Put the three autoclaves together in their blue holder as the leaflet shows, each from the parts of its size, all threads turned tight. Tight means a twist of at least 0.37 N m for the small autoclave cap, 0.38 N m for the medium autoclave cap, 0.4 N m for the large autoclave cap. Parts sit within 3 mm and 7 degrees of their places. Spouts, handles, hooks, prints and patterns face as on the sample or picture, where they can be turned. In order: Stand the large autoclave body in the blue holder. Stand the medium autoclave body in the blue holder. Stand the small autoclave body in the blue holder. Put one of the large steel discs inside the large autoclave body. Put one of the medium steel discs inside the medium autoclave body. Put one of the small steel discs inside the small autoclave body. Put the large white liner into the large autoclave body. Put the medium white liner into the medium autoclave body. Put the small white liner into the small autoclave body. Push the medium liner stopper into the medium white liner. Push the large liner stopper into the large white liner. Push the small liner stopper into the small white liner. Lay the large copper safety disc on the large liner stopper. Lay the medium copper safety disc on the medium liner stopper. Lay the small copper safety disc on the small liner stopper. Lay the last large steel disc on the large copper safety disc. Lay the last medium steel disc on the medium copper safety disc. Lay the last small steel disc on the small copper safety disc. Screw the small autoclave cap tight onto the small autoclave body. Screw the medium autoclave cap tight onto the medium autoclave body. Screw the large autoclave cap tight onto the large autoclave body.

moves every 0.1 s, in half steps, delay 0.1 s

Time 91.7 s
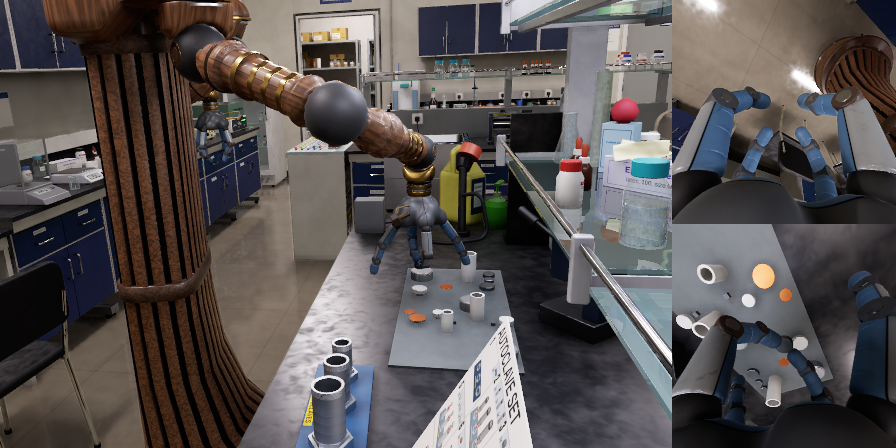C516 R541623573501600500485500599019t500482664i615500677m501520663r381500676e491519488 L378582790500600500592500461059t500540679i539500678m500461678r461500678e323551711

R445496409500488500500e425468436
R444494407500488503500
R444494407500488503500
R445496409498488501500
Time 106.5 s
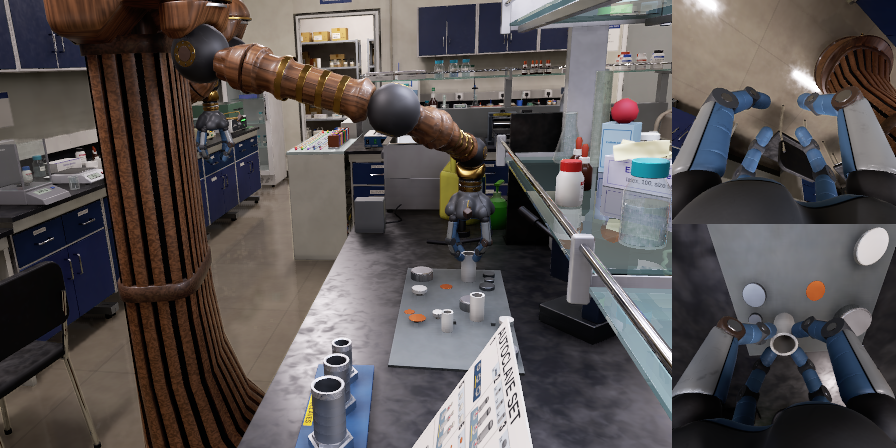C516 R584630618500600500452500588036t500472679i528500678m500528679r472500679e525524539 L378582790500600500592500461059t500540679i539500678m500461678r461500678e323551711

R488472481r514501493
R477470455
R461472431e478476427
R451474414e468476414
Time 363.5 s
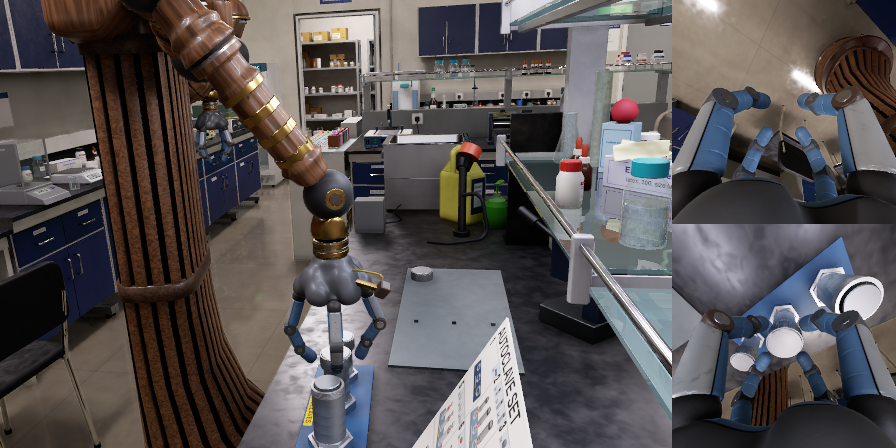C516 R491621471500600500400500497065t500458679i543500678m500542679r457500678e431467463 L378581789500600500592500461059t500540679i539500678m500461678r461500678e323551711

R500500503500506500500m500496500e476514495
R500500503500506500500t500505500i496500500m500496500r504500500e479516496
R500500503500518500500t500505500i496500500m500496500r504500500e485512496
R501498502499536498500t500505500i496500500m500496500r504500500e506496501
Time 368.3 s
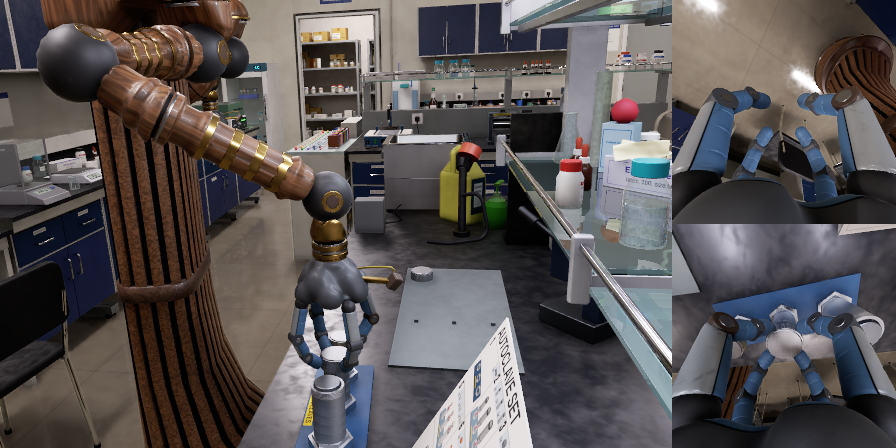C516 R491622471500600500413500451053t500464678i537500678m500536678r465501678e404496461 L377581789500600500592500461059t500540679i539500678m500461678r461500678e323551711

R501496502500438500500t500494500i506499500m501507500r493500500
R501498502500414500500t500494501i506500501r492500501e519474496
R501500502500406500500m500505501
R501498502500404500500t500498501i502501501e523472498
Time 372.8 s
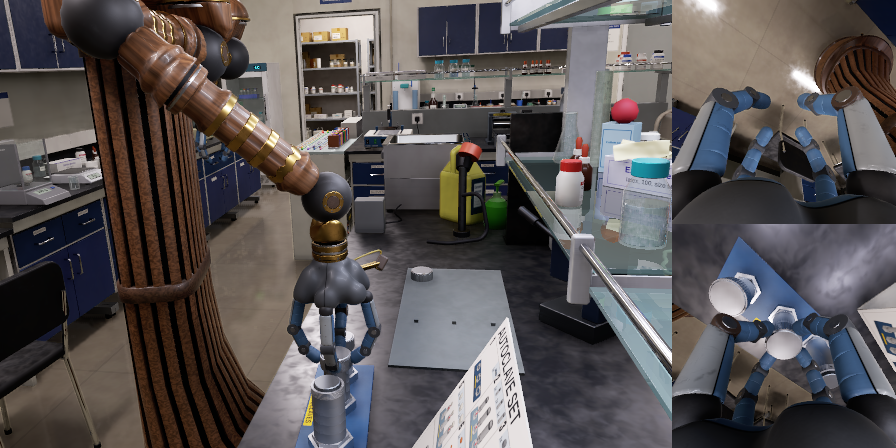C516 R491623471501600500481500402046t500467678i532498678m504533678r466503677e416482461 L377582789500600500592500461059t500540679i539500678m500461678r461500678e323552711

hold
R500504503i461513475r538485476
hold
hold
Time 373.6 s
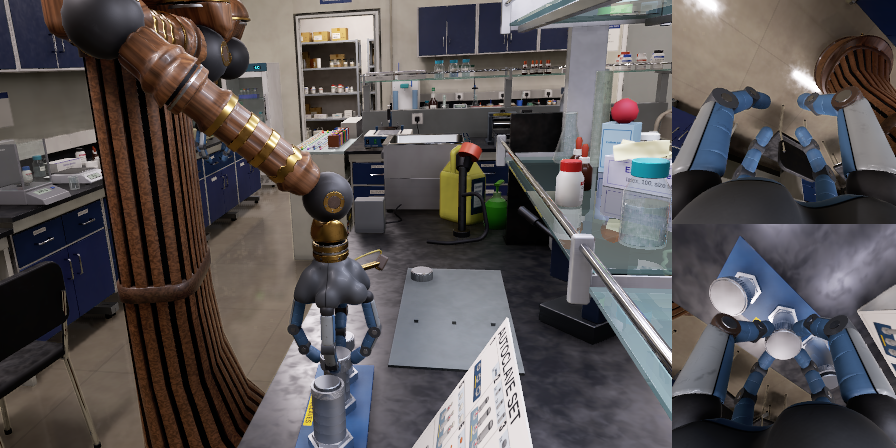C516 R491623471500600500483500401046t500467678i531499678m502533678r465501678e416481461 L377581789500600500592500461059t500540679i539500678m500461678r461500678e323552711

R501498502500500500500
hold
hold
hold
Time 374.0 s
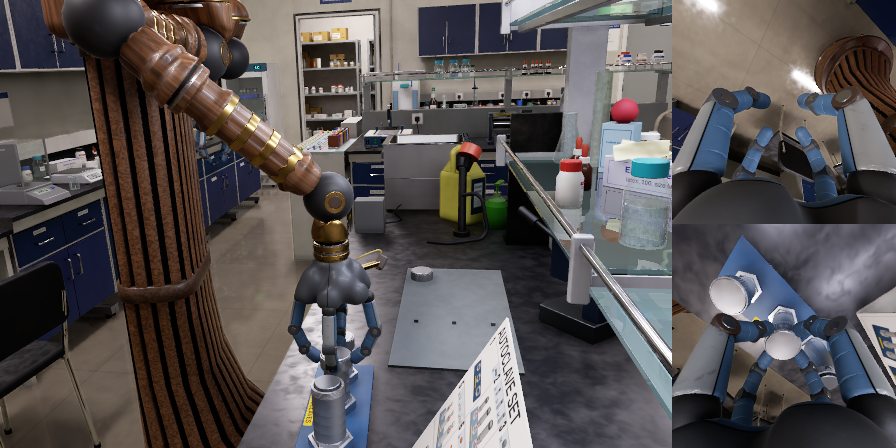C516 R491622471500600500486500401046t500467678i531500678m500533678r464500678e416481461 L378581789500600500592500461059t500540679i539500678m500461678r461500678e323552711

R498502504t501523488i468506481m496465480r535492480
R498504504498506501500t500509496i488504494m497486494r514496494
R498504504498504501500t500499500i501500500m500500501r500500501
R497502502500500500500t500499500m499501500r499500500
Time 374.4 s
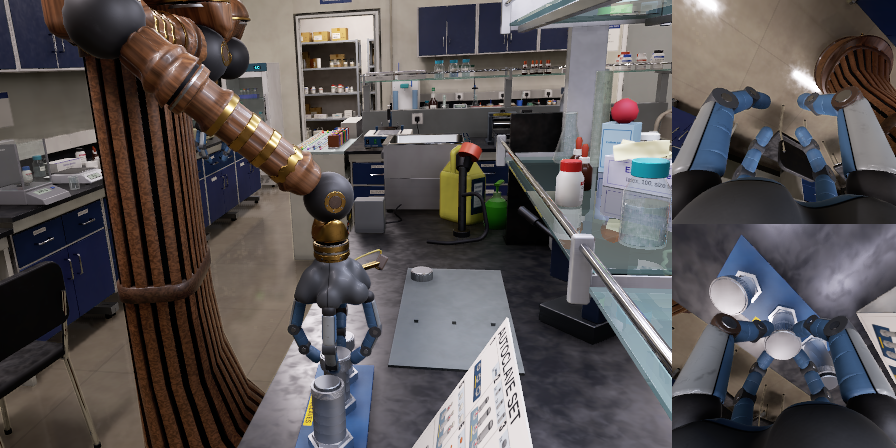C516 R491622471500600500485500401048t500466678i532500678m500534678r463500678e417481461 L377581789500600500592500461059t500540679i539500678m500461678r461500678e323552711

R497502502500498500500t500498500i501500500m499501500r499499500
R498500504500498500500t500498500i501501500m499501500r498499500
R500488503t500495500i505501500m499505500r495499500
R501474504t500491500i513500500m499511499r490500500
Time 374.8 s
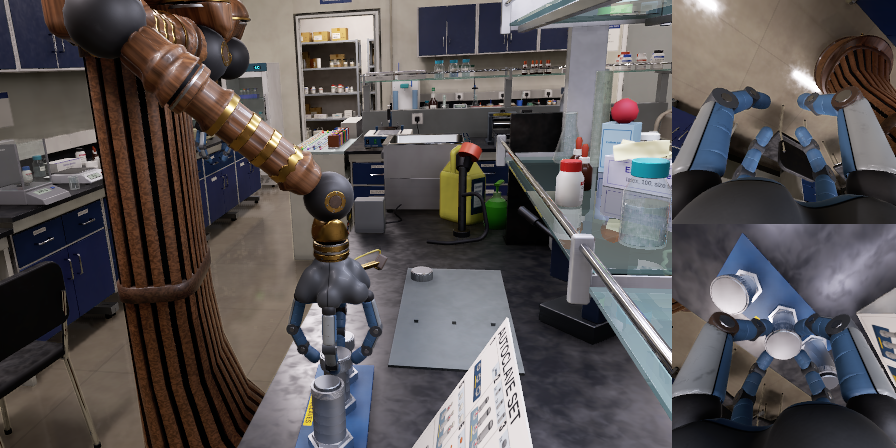C516 R491622471500600500487500401054t500463678i535500679m500537679r461500678e416481461 L378581789500600500592500461059t500540679i539500678m500461678r461500678e323552711

R504462512500492500500t500492500r493500500
R509456526500484500500i507500500m500506500r497500500e508462504
R519466546500476500500
R528484564501468502500
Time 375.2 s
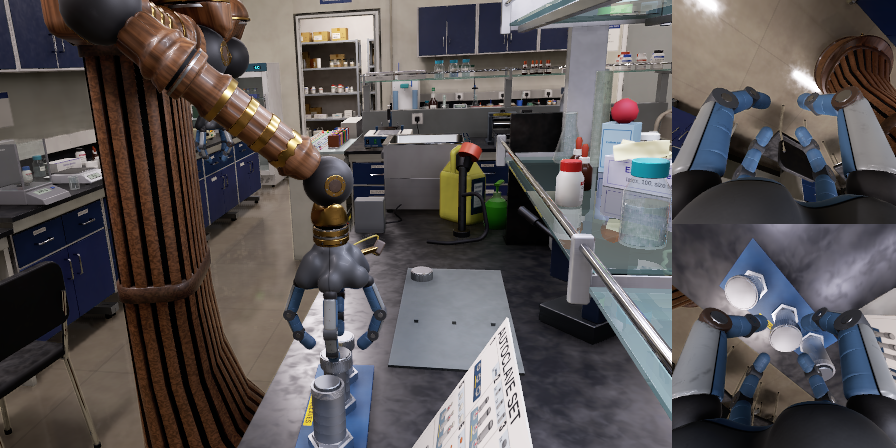C516 R492614474500600500495500400072t500455678i546500678m500546678r454500678e417474461 L377581789500600500592500461059t500540679i539500678m500461678r461500678e323551711

R531500579501464502500m500499500
R536504588500464500500e563506501
R536508593500464500500e568510501
R536508593500464500500e570518503
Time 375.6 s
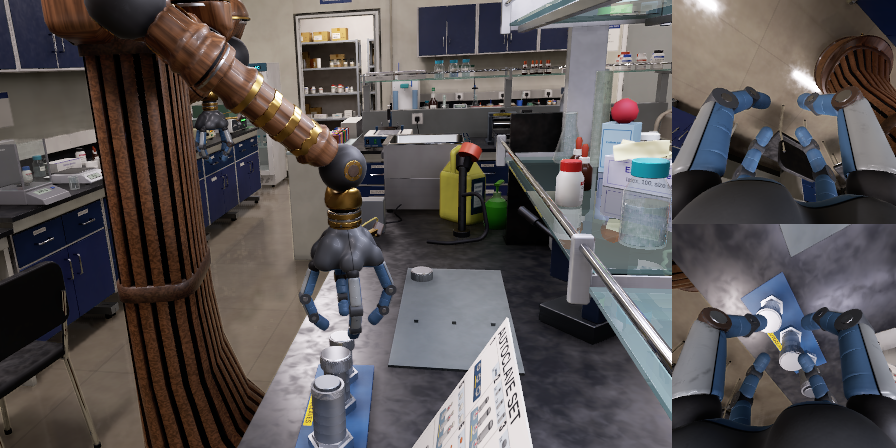C516 R501614495500600500526500403072t500454678i546500678m500546678r454500678e430476461 L378581789500600500592500461059t500540679i539500678m500461678r461500678e323552711

R536510593500464500500e574522505
R536512593500466500500e582522509
R536514593501466502500e581528512
R537514590501464502500e582530516
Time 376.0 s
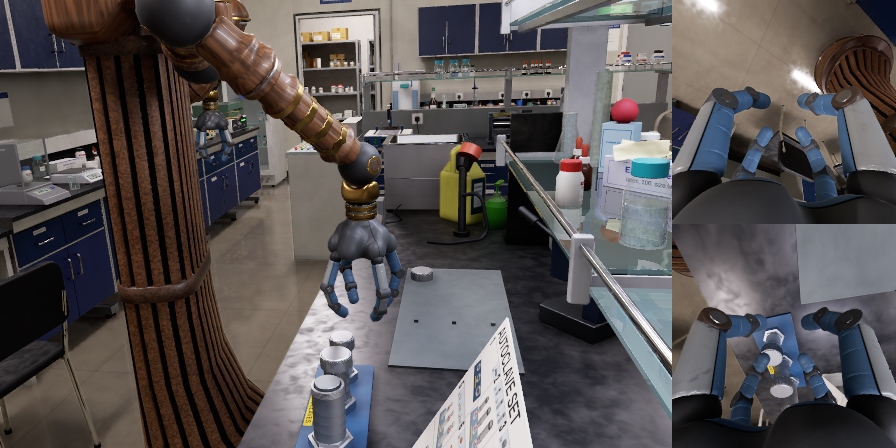C516 R508617512500600499548500412072t500454678i546500678m500546678r454500678e448481463 L378581789500600500592500461059t500540679i539500678m500461678r461500678e323552711

R535514591502464499500e584526522
R535514591502466499500e589522529
R535514591500466500500
R534512592500464500500
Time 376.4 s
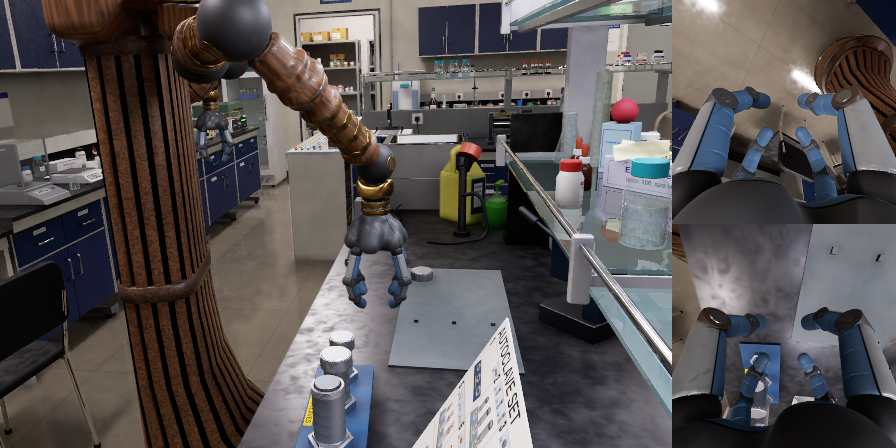C516 R516620532499600500570500429072t500454678i546500678m500546678r454500678e468487470 L378581789500600500592500461059t500540679i539500678m500461678r461500678e323552711

R534512589500464500500e585524541
R534514589500466500500e587522550
R534514589502466499500e584522552
R534514592502464499500
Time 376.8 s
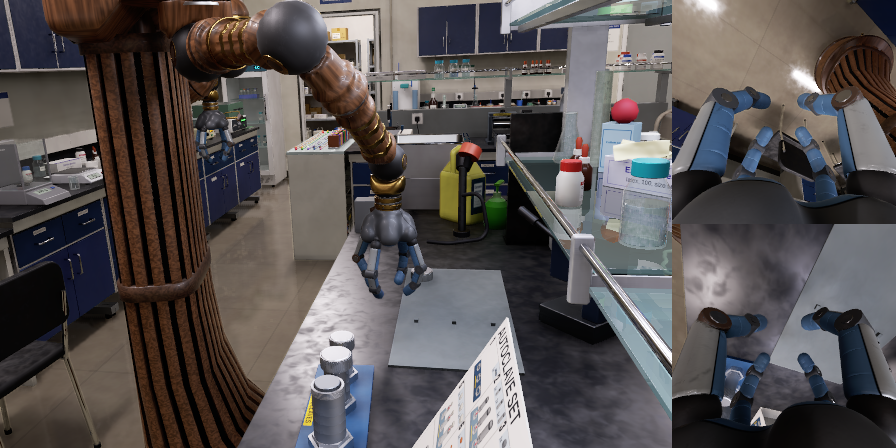C516 R524624552499600499587501450072t500454678i546500678m500546678r454500678e487492480 L378582789500600500592500461059t500540679i539500678m500461678r461500678e323552711

R535510591502464499500
R534514589500464500500e575524567
R533514588500466500500e574516572
R532514591502466499500e567518573
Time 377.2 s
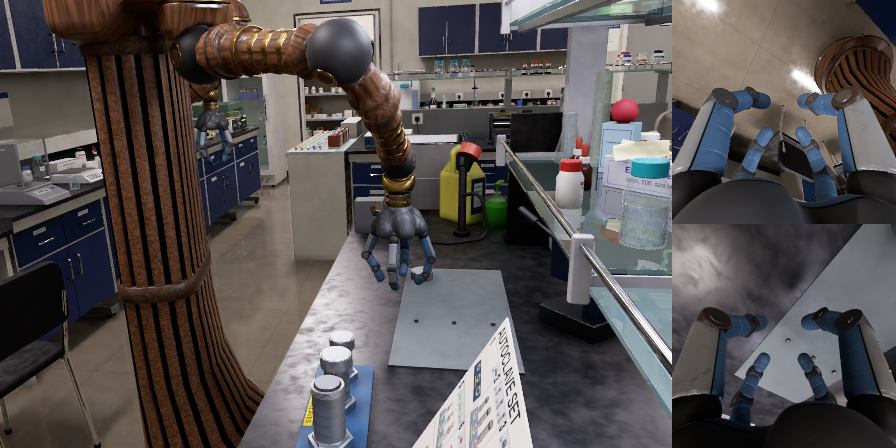C516 R532627573499600499597501476072t500454678i546500678m500546678r454500678e504497496 L378581790500600500592500461059t500540679i539500678m500461678r461500678e323552711

R534512589502464499500e562520576
R533512588502464499500e556516575
R533512588502466499500e553520581
R534512589500466497500e548520581
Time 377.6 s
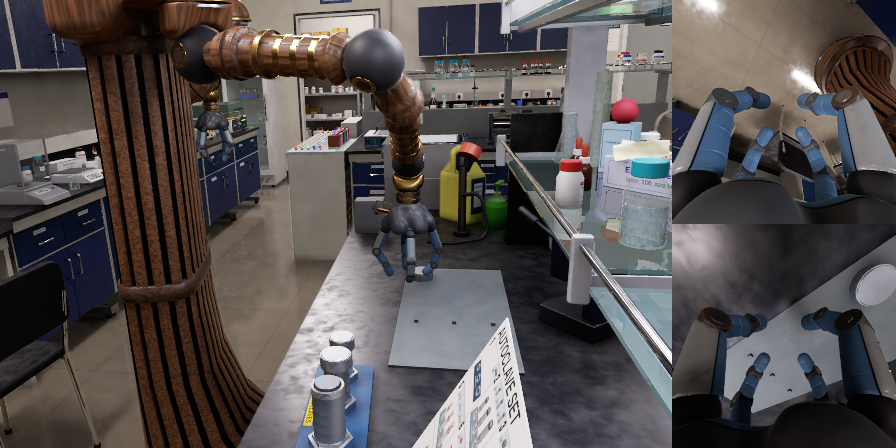C516 R540630593499600500600501504072t500454678i546500678m500546678r454500678e517501513 L378582790500600500592500461059t500540679i539500678m500461678r461500678e323552711

R533514588502464499500e543520581
R532514586502464499500e538518581
R531510582502466499500e534518582
R528510574502466499500e527516572
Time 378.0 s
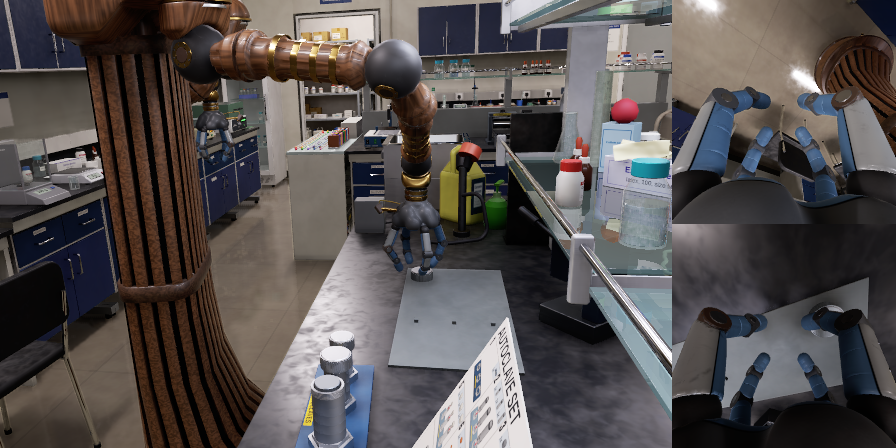C516 R548634612499600500595501531072t500454678i546500678m500546678r454500678e526505531 L378582790500600500592500461059t500540679i539500678m500461678r461500678e323552711

R521510559502472499500
R515512544500480497500
R509510526
R506510511
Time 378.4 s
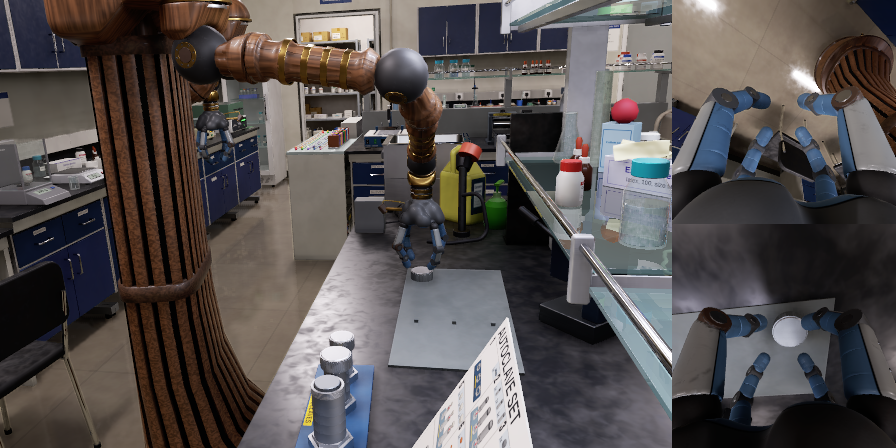C516 R552636625500600499588501548072t500454678i546500678m500546678r454500678e529509542 L378582790500600500592500461059t500540679i539500678m500461678r461500678e323552711

R501506502
R499502498500500500500
hold
hold
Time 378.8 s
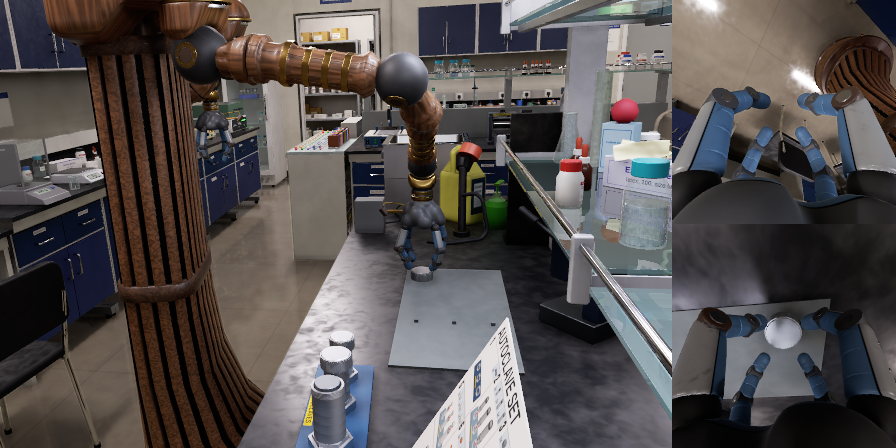C516 R553638626500600499588501548072t500454678i546500678m500546678r454500678e529510543 L378582790500600500592500461059t500540679i539500678m500461678r461500678e323552711

hold
hold
R496498495
R495498494
hold
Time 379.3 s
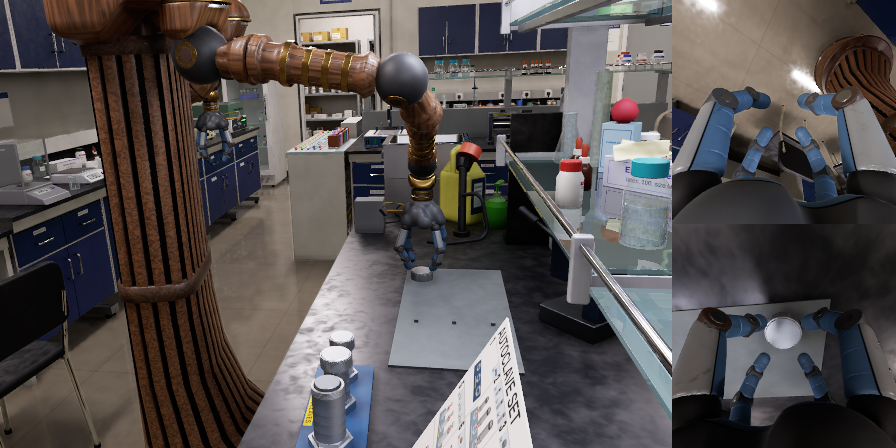C516 R553638626500600499588501548072t500454678i546500678m500546678r454500678e529510542 L378582790500600500592500461059t500540679i539500678m500461678r461500678e323552711

hold
hold
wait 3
R497508500
R497518500502500499500
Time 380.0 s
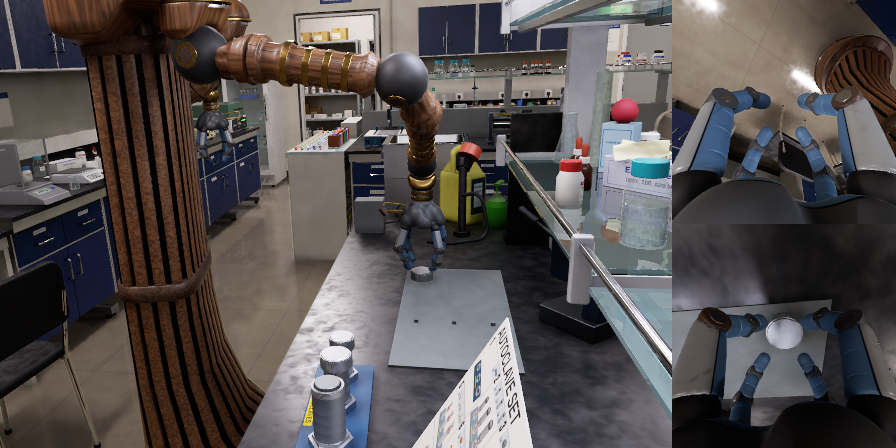C516 R553638625500600499588501548072t500454678i546500678m500546678r454500678e529510542 L378582790500600500592500461059t500540679i539500678m500461678r461500678e323552711

R497524500
R498526497e499516508
R496522498e500512510
R499514498e500508507
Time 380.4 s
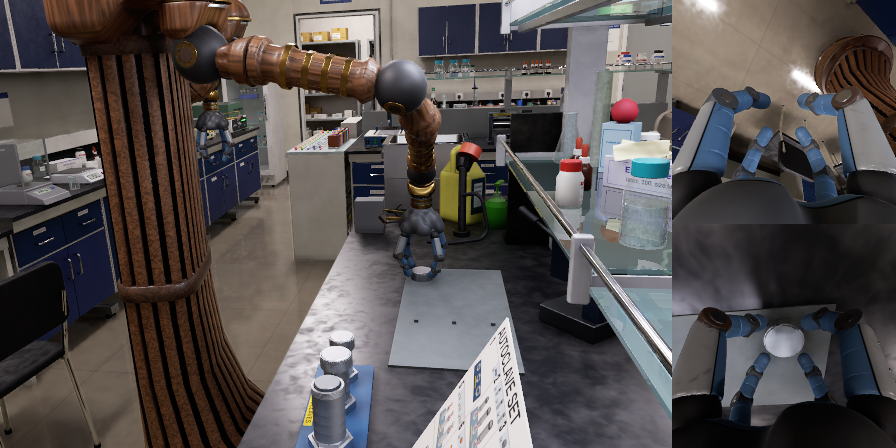C516 R552644626500600500588500548072t500454678i546500678m500546678r454500678e529514544 L378582790500600500592500461059t500540679i539500678m500461678r461500678e323552711

hold
hold
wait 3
Rt500504500i496500500m500496500r504500500
R499500498500498500500
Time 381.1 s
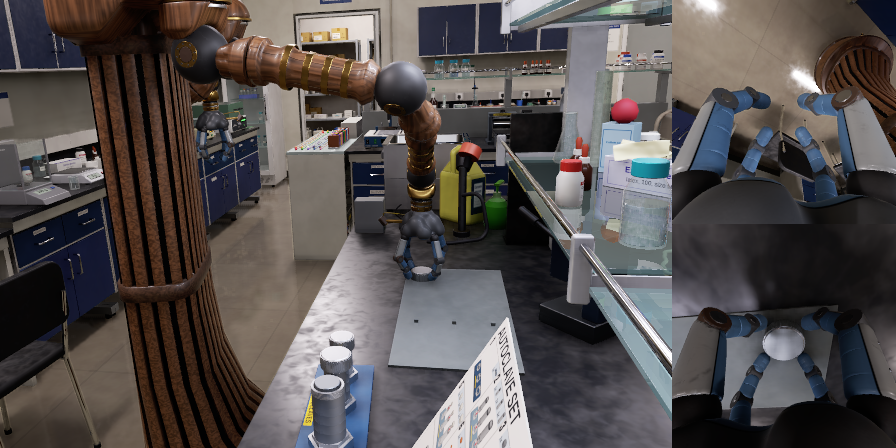C516 R552645626500600500588500548071t500455678i546500678m500546678r454500678e529514544 L378582790500600500592500461059t500540679i539500678m500461678r461500678e323552711

Rt500504500i496500500m500496500r504500500
R496498498500498500500t500504500i496500500m500496500r504500500
Rt500504500i496500500m500496500r504500500
R499498498500498500500t500504500i496500500m500496500r504500500
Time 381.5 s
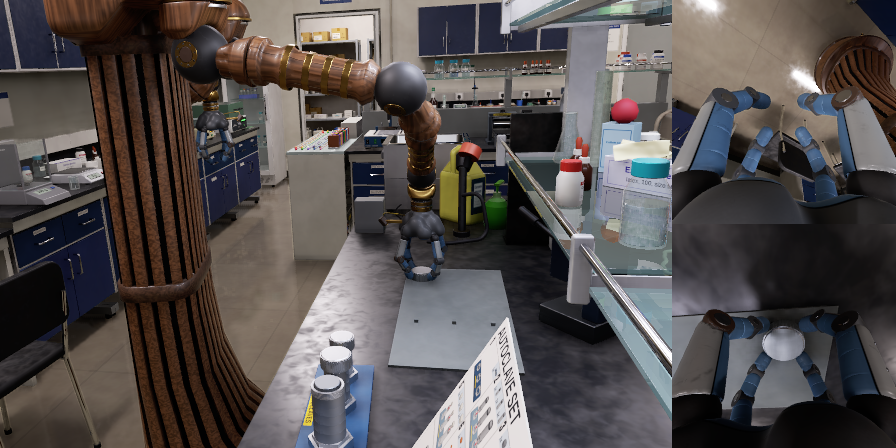C516 R552645626500600500587500550061t500460678i541500678m500541679r459500679e529514544 L378582790500600500592500461059t500540679i539500678m500461678r461500678e323552711

Rt500499500i496500500m500501500r499500500
R499498498500498500500t500501500i499500500m500499500r501500500
R498496497t500511495i485500493m500483493r517500493
R498492497500498500500t500523489i469500484m500467484r533500484
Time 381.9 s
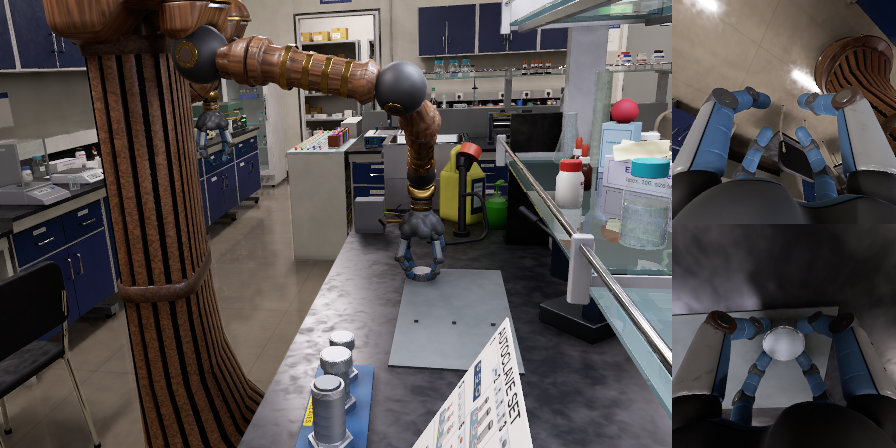C516 R552645626500600500586500551059t500461679i538500679m500540679r460500679e529514544 L378582790500600500592500461059t500540679i539500678m500461678r461500678e323552711

R496484491502492499500t500529485i460500476m500458476r541500476
R493474480502486499500i461500478m500460477r540500477
R483472453500480500500
R473474428501474502500t500527486e487464442
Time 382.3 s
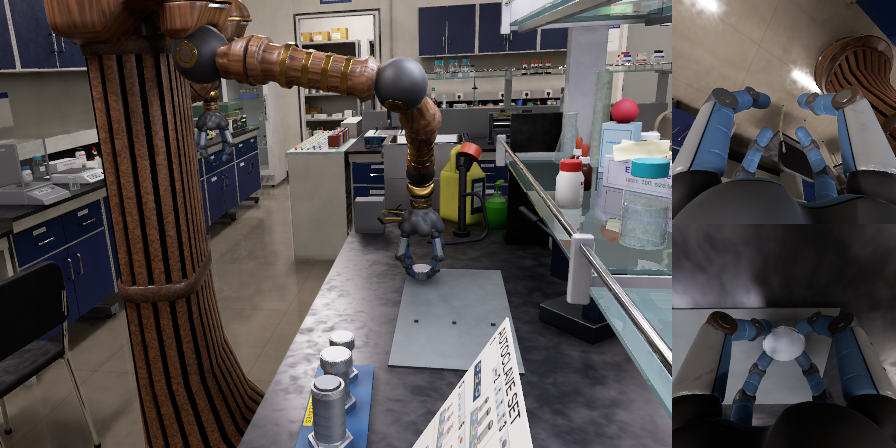C516 R551641623500600500582500557054t500464678i537500677m500538678r462500678e528510538 L378582790500600500592500461059t500540679i539500678m500461678r461500678e323552711

R468476409501472502500e480458430
R464476402500472500500e474460425
R463478400500472500500
R463478400498472501500e451484404
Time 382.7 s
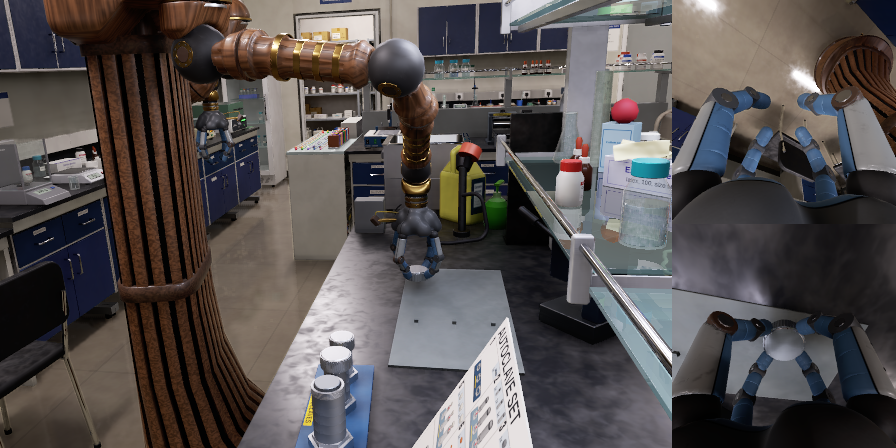C516 R544636603500600500568499574054t500464678i537500677m500538678r463500678e522500521 L378582790500600500592500461059t500540679i539500678m500461678r461500678e323552711

R463478400498470501500
R463478400500470500500
R464476402500472500500e438478417
R463478403498472501500e433480417
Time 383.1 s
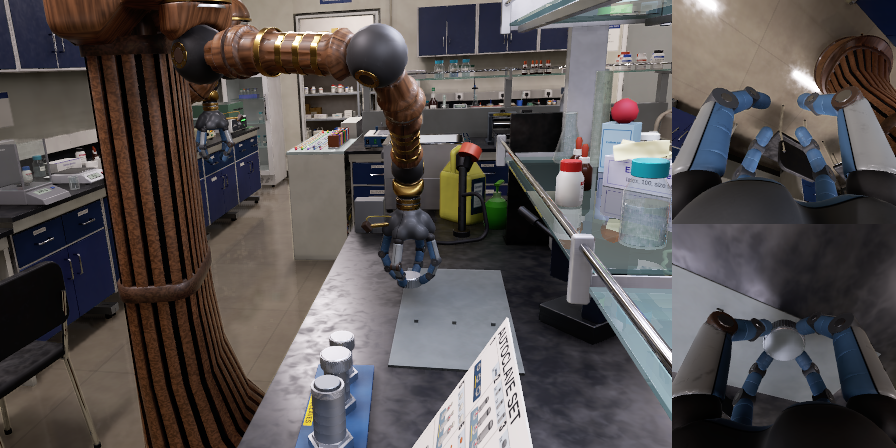C516 R536632581500600501549499587054t500464678i537500677m500538678r463500678e509496501 L378582790500600500592500461059t500540679i539500678m500461678r461500678e323552711

R463478403498472501500e426484421 Le498496501
R464476402498472501500e420482423
R464478402500472500500e423470433 Le500496497
R463482403500472500500e414478435
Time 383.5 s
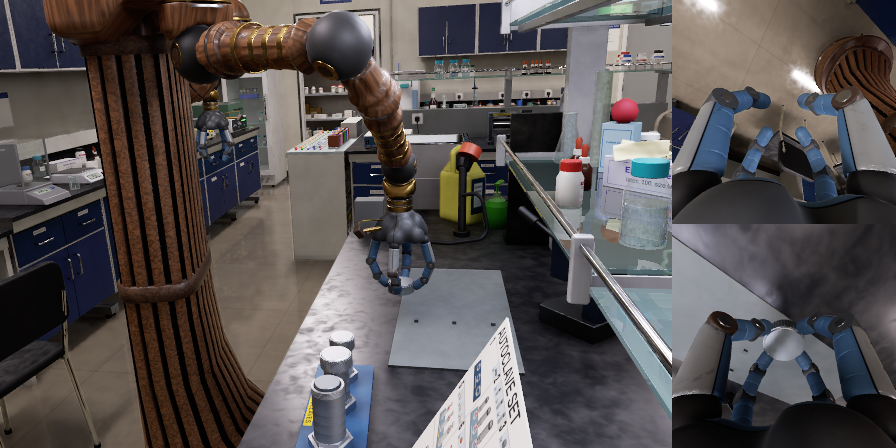C516 R529627559500600500528500596054t500464678i537500677m500538678r463500678e491491484 L378582789500600500592500461059t500540679i539500678m500461678r461500678e323551711

R463478403498472501500e409478438
R464476402498472501500e401484441
R464476405500470500500e407472452
R463478403500470500500e407472459
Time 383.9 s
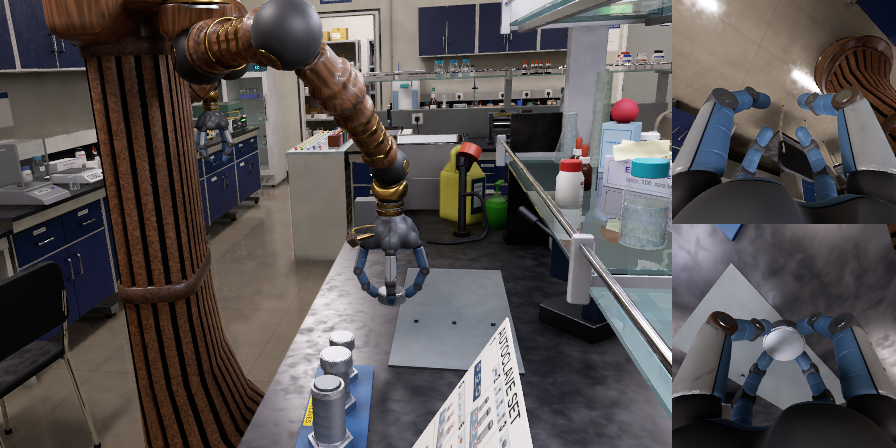C516 R521623537500600500507500600054t500464678i537500677m500538678r463500678e470486471 L378581789500600500592500461059t500540679i539500678m500461678r461500678e323551711

R464478402500472500500e403476463
R464476402500472500500
R464478405498472501500i461501478m499460477r539498478
R465478406497472500500
